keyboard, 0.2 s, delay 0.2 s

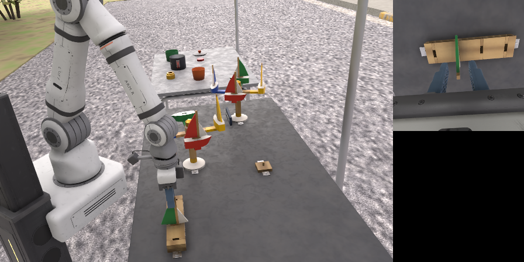R -127 613 779, -1 100 0, -8 0 100, 34. Base. Camera 737, -4 46 89, 100 9 0

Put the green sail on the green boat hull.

> f2
